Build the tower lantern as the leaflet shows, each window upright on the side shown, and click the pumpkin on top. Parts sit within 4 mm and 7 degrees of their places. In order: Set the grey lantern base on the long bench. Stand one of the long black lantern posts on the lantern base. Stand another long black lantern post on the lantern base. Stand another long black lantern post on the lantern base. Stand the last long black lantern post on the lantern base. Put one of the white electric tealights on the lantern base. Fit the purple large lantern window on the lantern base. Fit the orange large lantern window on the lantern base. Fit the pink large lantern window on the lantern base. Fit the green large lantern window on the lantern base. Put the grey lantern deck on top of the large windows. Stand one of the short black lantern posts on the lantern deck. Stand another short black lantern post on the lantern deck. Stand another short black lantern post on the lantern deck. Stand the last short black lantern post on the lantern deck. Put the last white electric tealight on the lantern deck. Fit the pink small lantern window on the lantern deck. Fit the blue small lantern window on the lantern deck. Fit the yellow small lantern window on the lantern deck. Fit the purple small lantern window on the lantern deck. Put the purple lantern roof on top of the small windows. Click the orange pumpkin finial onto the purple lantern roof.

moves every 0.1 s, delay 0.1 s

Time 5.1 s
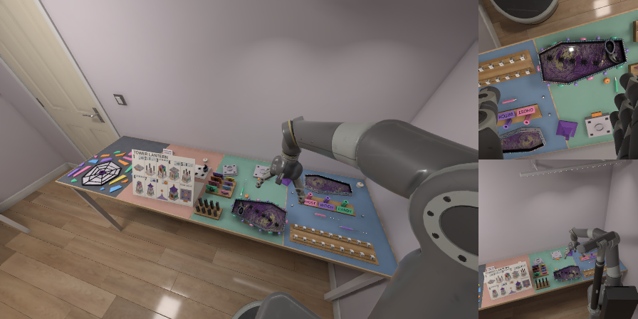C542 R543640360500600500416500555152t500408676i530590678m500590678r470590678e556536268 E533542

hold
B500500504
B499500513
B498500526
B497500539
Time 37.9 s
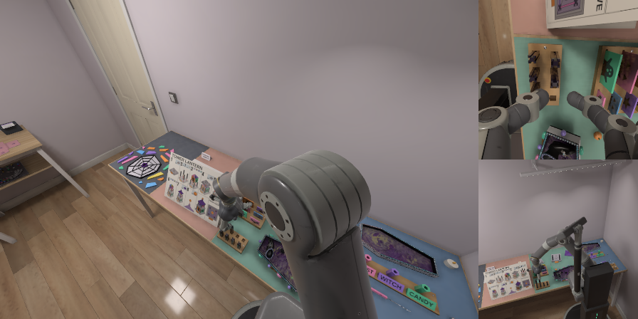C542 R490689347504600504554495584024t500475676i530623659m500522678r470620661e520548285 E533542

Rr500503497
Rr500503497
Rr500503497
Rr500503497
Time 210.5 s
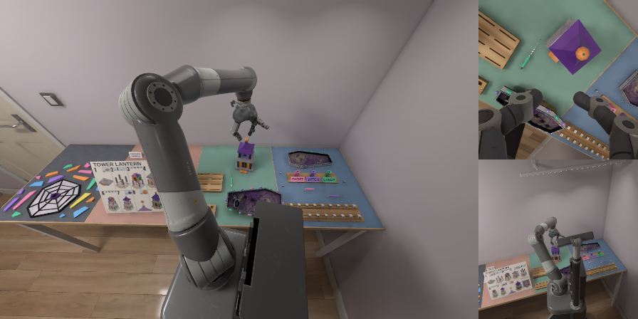C548 R506639417505600503583495555041t500467675i530624657m500531678r470623659e452550333 E422548

hold
hold
hold
hold
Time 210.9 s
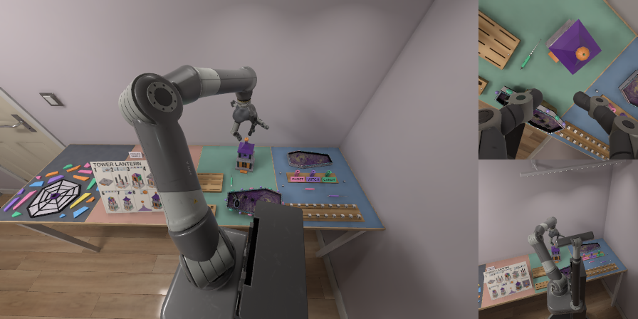C548 R506639417505600503583495555041t500467675i530624657m500531678r470623659e452550333 E422548

hold
hold
hold
hold
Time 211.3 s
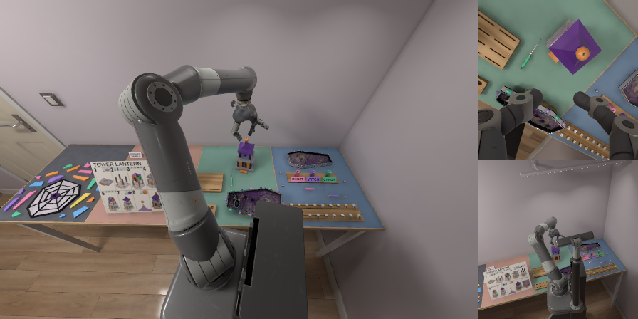C548 R506639417505600503583495555041t500467675i530624657m500531678r470623659e452550333 E422548

done
